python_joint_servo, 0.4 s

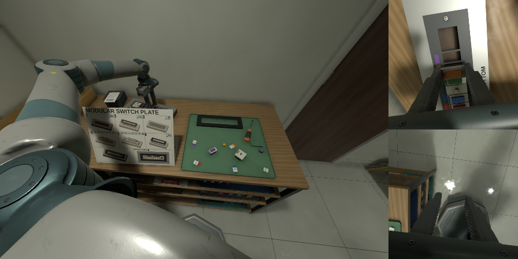R joints 108 89 -102 125 -86 95 -75, 405 -497 241, 0 0 -100, -94 -35 0, 44. L joints 86 64 -104 71 -86 73 -76, 615 600 86, 0 0 -100, -99 -12 0, 45. Torso joints 768. Base. Head 27 50. Camera 123 35 669, 57 29 -77, 45 -89 0
right.servo_j([1.887, 1.554, -1.777, 2.176, -1.504, 1.651, -1.303])
right.gripper.move(0.044)
left.servo_j([1.505, 1.111, -1.812, 1.243, -1.498, 1.276, -1.324])
left.gripper.move(0.045)
torso.move(0.768)
base.move(0.000, 0.000, 0.000)
head.move(0.471, 0.871)

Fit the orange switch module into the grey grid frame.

left.servo_j([1.499, 1.114, -1.813, 1.250, -1.506, 1.261, -1.318])
left.gripper.move(0.035)
